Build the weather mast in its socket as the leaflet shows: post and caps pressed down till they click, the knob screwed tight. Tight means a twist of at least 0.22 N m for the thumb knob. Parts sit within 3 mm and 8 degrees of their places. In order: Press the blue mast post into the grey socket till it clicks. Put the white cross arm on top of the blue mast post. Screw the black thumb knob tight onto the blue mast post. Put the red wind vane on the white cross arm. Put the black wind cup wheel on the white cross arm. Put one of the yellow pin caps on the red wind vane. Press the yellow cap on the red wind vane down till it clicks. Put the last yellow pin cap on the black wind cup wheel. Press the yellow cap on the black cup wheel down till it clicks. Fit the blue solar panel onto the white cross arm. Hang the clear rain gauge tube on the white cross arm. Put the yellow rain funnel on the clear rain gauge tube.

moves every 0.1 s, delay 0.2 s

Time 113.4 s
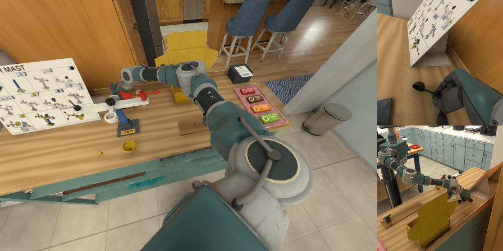C556 R402631378487597478409497541008t515529624i516560626m507544569r490540561l479540555e504563345 E456556

R493463495r500502499
R489455493e491477501
R487451491e491474499
R485449488500499499500e489475496
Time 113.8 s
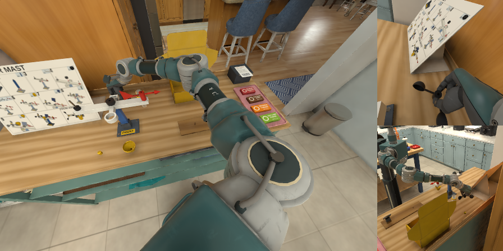C556 R400618377487597478409497542008t515528624i516560626m507544567r490541559l479540554e503555345 E456556

R486450486e487478496
R486452482500499500500e488477496
R486454478e490476495
R486456473500499500500
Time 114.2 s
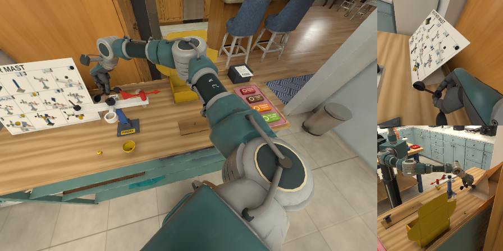C556 R394596373488597478409498541008t515528624i516560626m507544566r490542559l479541554e500544344 E456556

R487459468
R489465462500498499500
R491472458
R493482457500498500500e498483495
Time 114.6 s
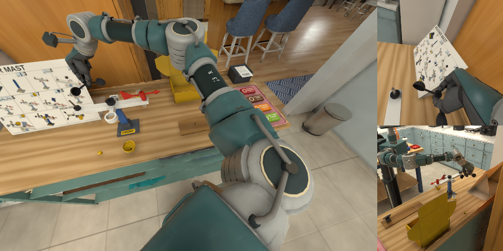C556 R388578361488597477408498539008t515528624i516560626m507544566r490542559l479541554e497534342 E456556

R497491461500498500500
R500496468500498500500t501507499
R501500475500498499500
R501504484
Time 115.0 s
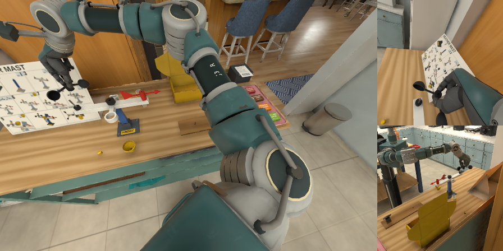C556 R386571344489597477407498536008t515528624i516560626m507544566r490542559l479541554e498527341 E456556

R500505491500499500500
R500504496500499500500
hold
hold
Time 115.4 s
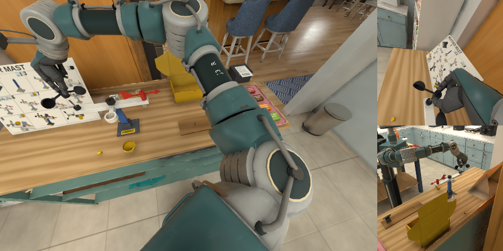C556 R386573339490597477406499534008t515529625i516560626m507544566r490542559l479541554e498527341 E456556

hold
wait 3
R501500497
R501501495
R502501494500500499500
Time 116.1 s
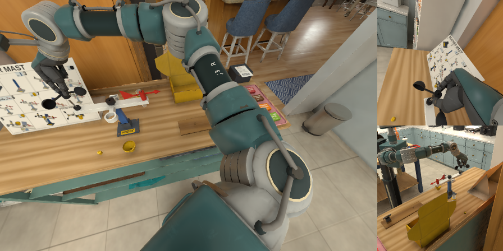C556 R386573338490597477406499534008t515529625i516560626m507544566r490542559l479541554e498527341 E456556

R501502495
R500504496
R500505498
R500505498
